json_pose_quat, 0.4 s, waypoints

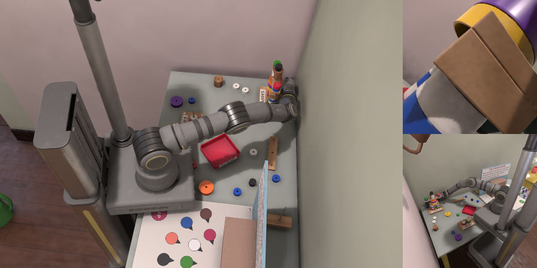R 590 405 797, 22 60 -77, 27 72 64, 0, tips 13 36 105, 18 44 106, 4 42 105. Base. Camera 163 -596 1961, 4 56 -83, 100 -8 -1
{"arm": {"position": [0.590, 0.405, 0.797], "rotation": [0.061, 0.166, 0.925, 0.336], "gripper": 0.000, "thumb": [0.013, 0.036, 0.105], "index": [0.018, 0.044, 0.106], "middle": [0.004, 0.042, 0.105]}, "base": [0.000, 0.000, 0.000]}

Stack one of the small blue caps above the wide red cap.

{"arm": {"position": [0.590, 0.406, 0.797], "rotation": [0.061, 0.166, 0.925, 0.335], "thumb": [0.013, 0.039, 0.104], "index": [0.017, 0.040, 0.105], "middle": [0.004, 0.040, 0.104]}}
